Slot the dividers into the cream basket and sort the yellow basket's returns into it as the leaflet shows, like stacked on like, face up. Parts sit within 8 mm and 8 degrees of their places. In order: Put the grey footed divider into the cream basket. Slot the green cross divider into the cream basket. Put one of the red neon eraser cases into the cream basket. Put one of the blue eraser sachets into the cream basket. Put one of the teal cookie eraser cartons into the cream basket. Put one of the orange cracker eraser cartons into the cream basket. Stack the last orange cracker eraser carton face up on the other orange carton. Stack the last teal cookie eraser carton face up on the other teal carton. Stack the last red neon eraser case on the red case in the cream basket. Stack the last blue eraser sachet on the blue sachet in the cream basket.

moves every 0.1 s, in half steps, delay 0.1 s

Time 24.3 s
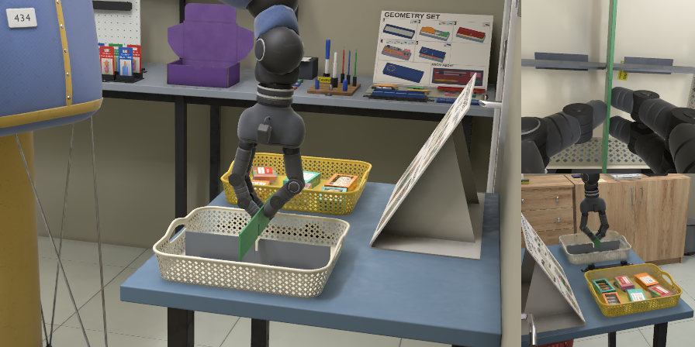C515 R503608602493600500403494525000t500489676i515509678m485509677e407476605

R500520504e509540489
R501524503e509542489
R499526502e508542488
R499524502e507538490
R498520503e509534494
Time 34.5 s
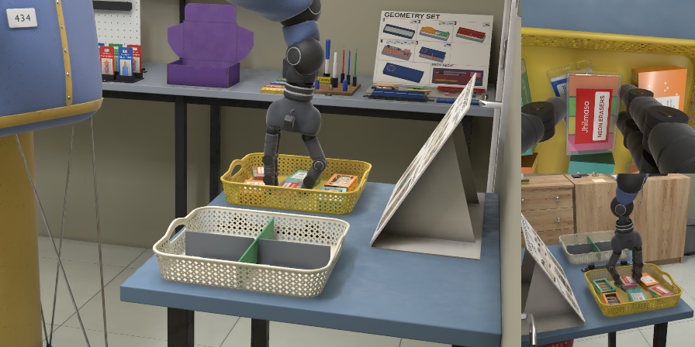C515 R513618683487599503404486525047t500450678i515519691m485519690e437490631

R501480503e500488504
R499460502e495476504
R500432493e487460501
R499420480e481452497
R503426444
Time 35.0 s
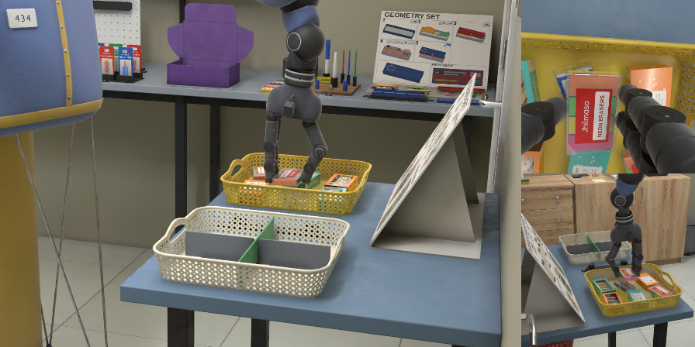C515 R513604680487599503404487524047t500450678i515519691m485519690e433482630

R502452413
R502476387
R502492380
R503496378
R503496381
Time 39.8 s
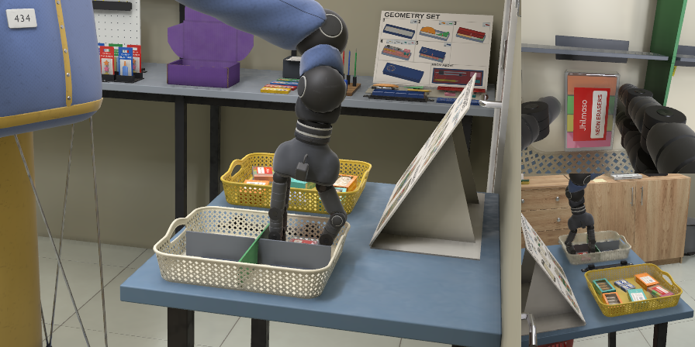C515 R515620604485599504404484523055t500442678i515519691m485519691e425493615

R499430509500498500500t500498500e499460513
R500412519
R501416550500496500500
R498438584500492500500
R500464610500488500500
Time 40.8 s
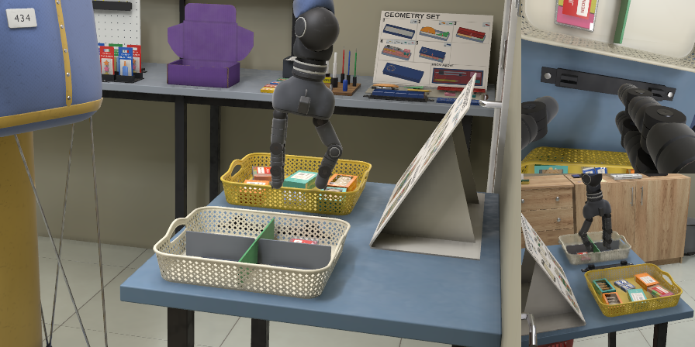C515 R515600642486599501401486509057t500440678i515519691m485519691e426476623

R499496630501486498500
R499498630503488499500
R499502623502488501500
R500510610500490500500
R499520578501492498500
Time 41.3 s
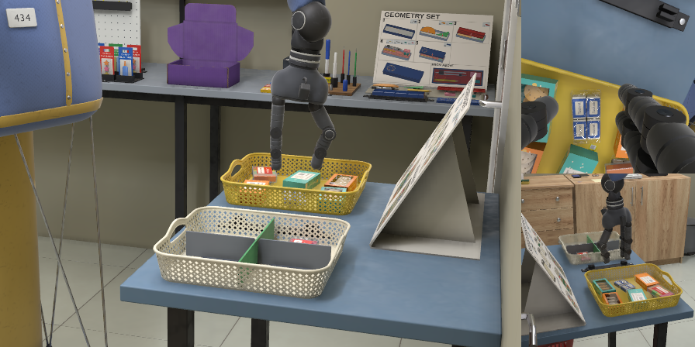C515 R515601675487599499401487498057t500440678i515519691m485519691e434475635

R500524545
R496518517
hold
R499498502500500500500
hold
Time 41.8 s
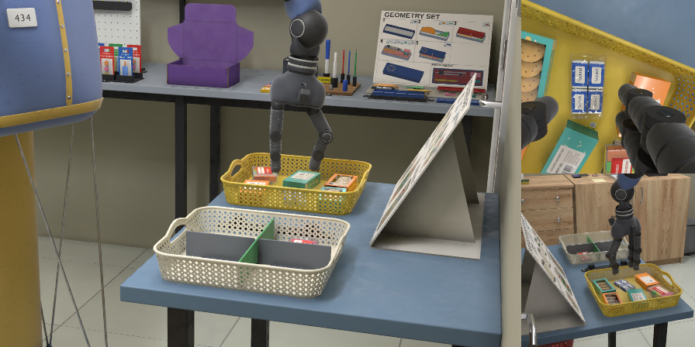C515 R515605683487599500401487495057t500440678i515519691m485519691e436478636

hold
hold
hold
hold
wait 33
R495512504499500497500t500502499
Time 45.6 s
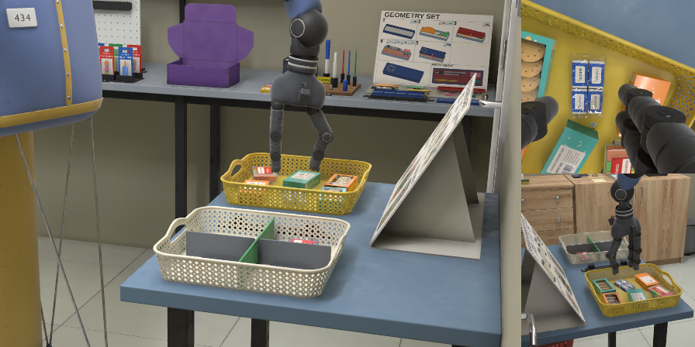C515 R515605683487599499401487495057t500440678i515519691m485519691e436478636

R492528505
R493548503499500497500
R498556503t500502499e510538495
R500552504e512534500
R500538504t500501500e511528502
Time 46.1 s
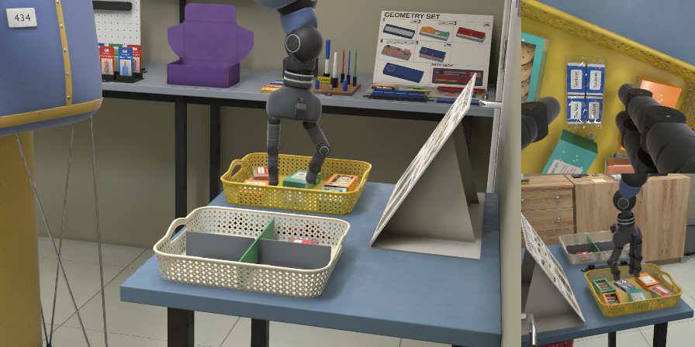C515 R514616683489599499401489495054t500443677i515519691m485519691e437484634

R500528504e505524496
R499518502e504518498
R499508502e503512499
R499502502e501508498
Re503506502
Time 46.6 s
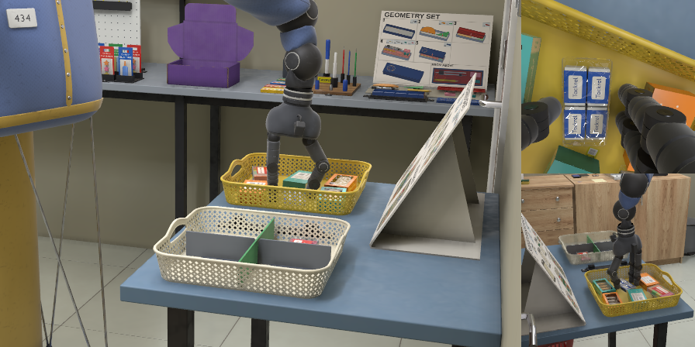C515 R514621683489599499401489495053t500444677i515519691m485519691e438488634

hold
hold
R499502502
R499504502
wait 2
R498500503
R498498503
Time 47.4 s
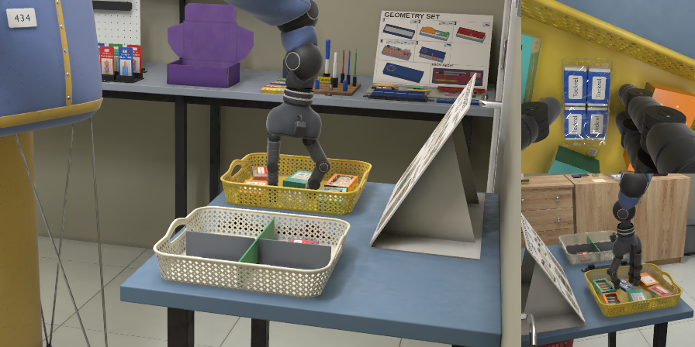C515 R514621683489599499401489495053t500444677i515520691m485519691e438488635

hold
hold
Rt500507500
hold
Rt500507500
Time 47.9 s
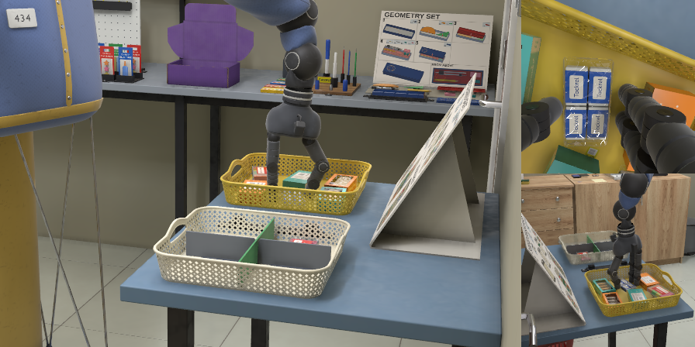C515 R514621683489599499401489495049t500448677i515519691m485519691e438487634

Rt500507500
Rt500506500
Rt500506500
Rt500506499
hold
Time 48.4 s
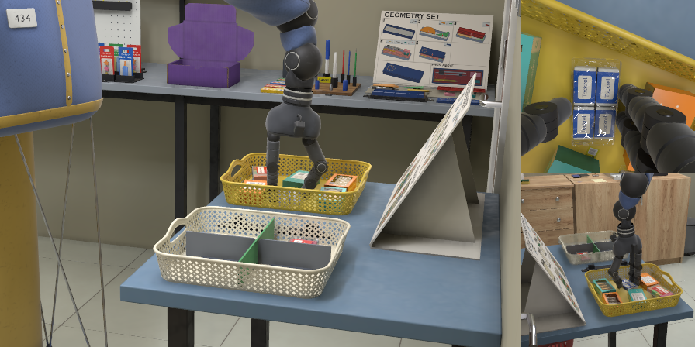C515 R514621683489599499401489495043t500455677i515520691m485520691e438487634

Ri500499500m500498500
Rt500503500i500498500
hold
Ri500497499
hold
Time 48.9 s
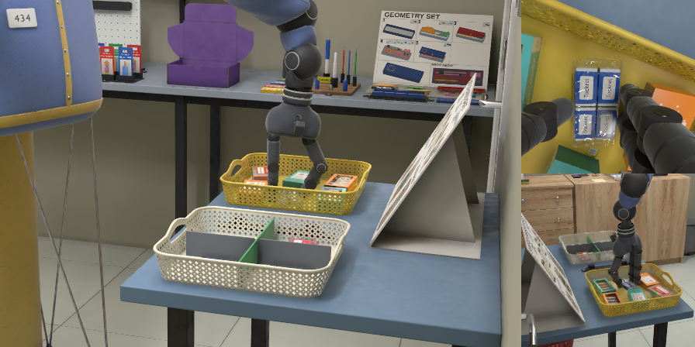C515 R514621683489599499401489495042t500456677i515520691m485520691e438487634

hold
hold
hold
R501500503
hold
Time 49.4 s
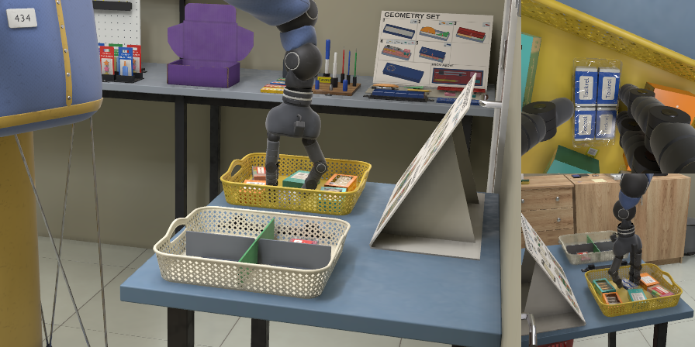C515 R514621683489599499401489495042t500456677i515520690m485520691e438487634

hold
R499480502
R499458502
R499428497
R500410488500502500500
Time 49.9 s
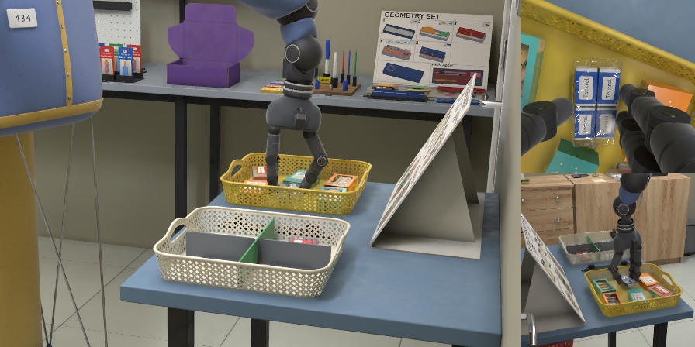C515 R514614683489599499401489495042t500456677i515520690m485520691e436482634

R498414456500504500500
R494434420500508500500
R494464391502510501500e462482459
R492488376501510503500e467494459
R493498371499510502500
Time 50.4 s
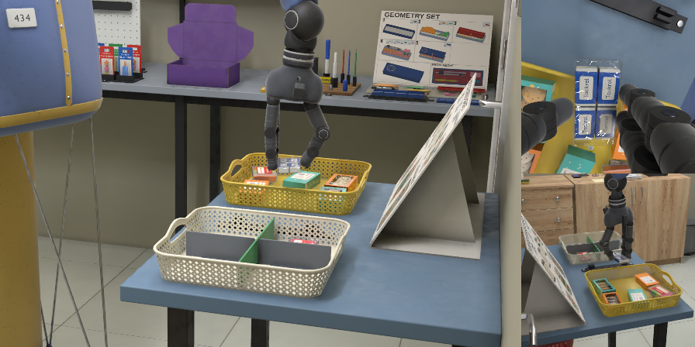C515 R512600657489599501401489503042t500456677i515520690m485520691e426474625

R492498373499510502500
R492496373499510502500
R492496376499510502500
R492496373499512502500
R493498371497512501500
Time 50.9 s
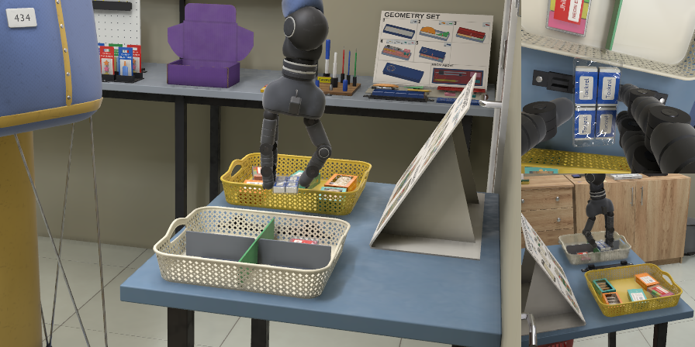C515 R511600627487599502401487511042t500456677i515520690m485520691e418476615

R492498373497510501500e494514487
R492498376497510501500e500516493
R493496374499510502500
R492498376499510502500
R493502381497510501500
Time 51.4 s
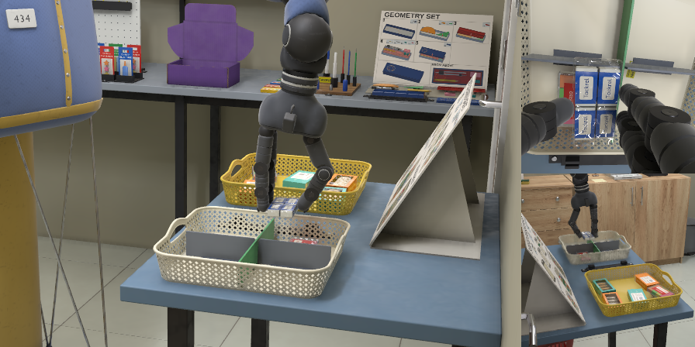C515 R509600593486599504403486521042t500456677i515520690m485520691e416480612

R494510391497508501500
R495522427497506501500
R496528462
R499518490
hold
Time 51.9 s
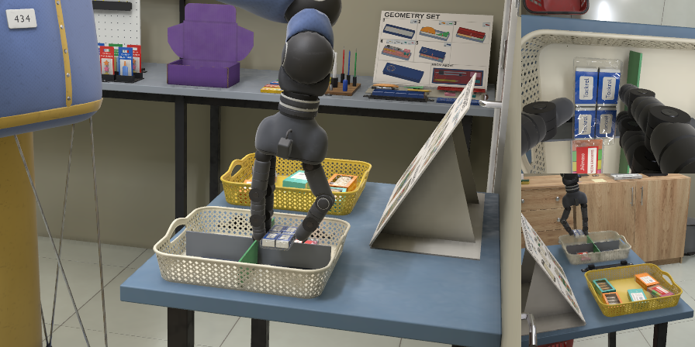C515 R508606575486599504404485525042t500456677i515520690m485520691e419488611

R500498504498500499500
hold
R499500502
R502510501501498503500
R504524500502496504500
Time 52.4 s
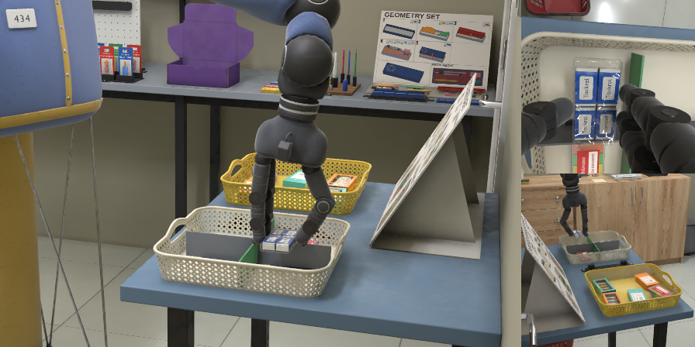C515 R508607575486599504404485525042t500456677i515520690m485520691e420489612

R506542502502496504500
R503552502
R498550503
R496534502
R498522503
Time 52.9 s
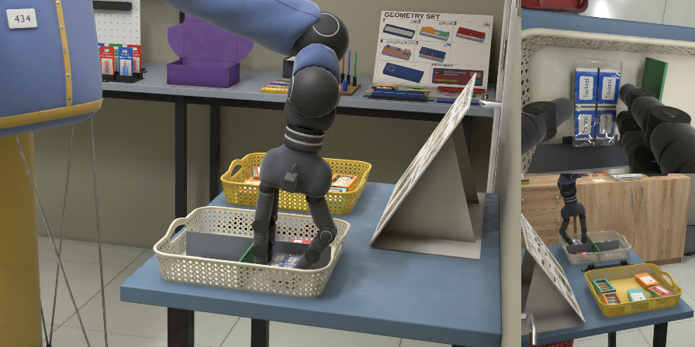C515 R509619574483598505404483523042t500456677i515520690m485520691e424498613

R500514504
R500508504
hold
hold
hold
hold
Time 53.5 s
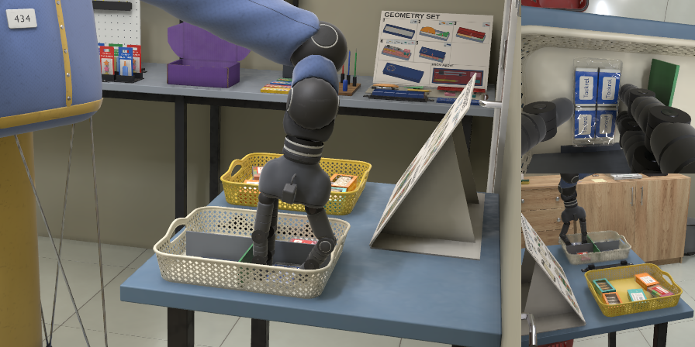C515 R509621575484599505404483523042t500456677i515520690m485520691e424499613

hold
R496496502
hold
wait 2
Rt500495500
Rt500494500
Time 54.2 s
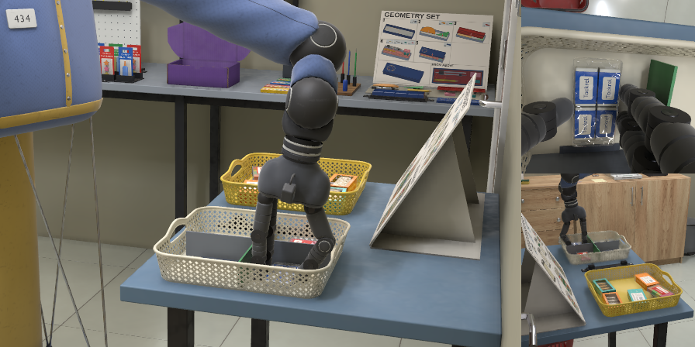C515 R509621575484599505404483523043t500455677i515520690m485519691e424499612

Rt500494500
Rt500495500
Rt500496500
Rt500496500
Rt500494500
Rt500493500
Rt500493500
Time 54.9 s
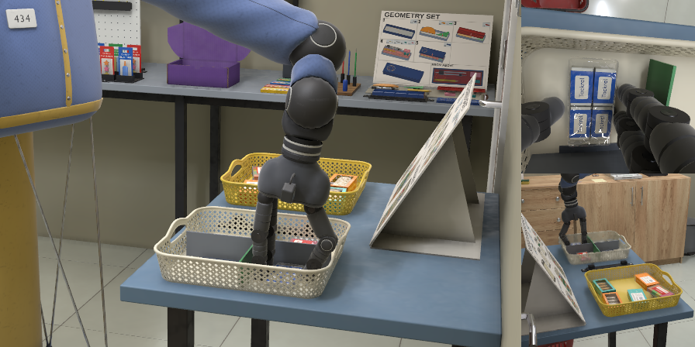C515 R509621575484599505404483523051t500445677i515519690m485517690e424499612

Rt500493500
Rt500494500
Rt500495499
R498496503
R497480505t500499500
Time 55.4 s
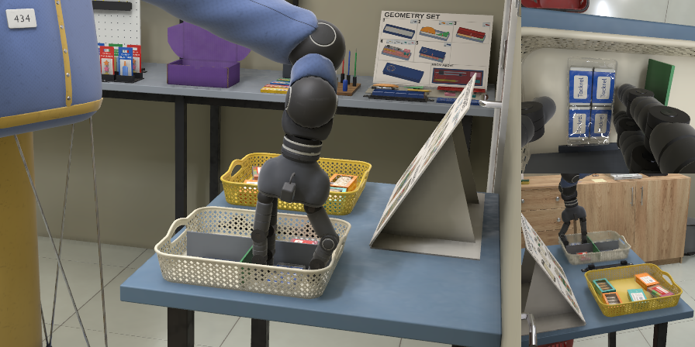C515 R509621575484599505404484523058t500437676i515519690m485517690e424499612

R497456505t500503500
R499426509500504500500
R502408518500512500500t500503500
R512416548500538500500
R523436579498566499500
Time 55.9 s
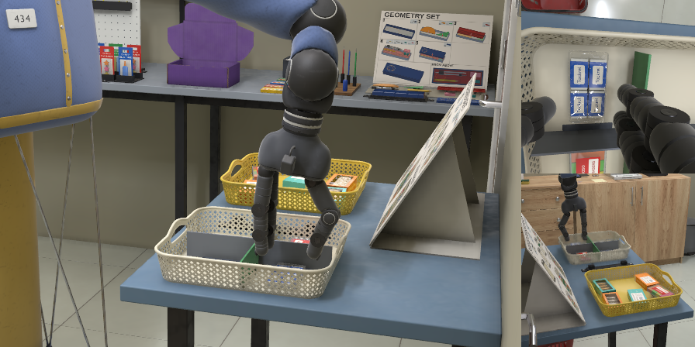C515 R509606577485599505406484529056t500439676i515519690m485517690e421489612

R528468597498578499500
R528488597498580499500e491516485
R527500594500580500500
R528500597500580500500
R527500598498580499500
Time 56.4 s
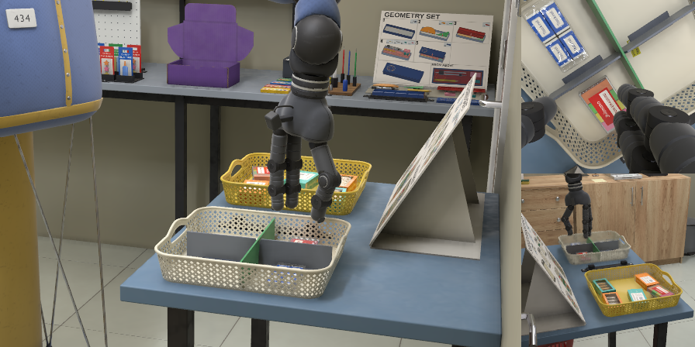C515 R517600601493599512447486584056t500439676i515519690m485517690e416491607

R526498596498578499500
R529498595498578499500
R529498595498578499500
R528498597498578499500e512530503
R528498597498580499500e520528510
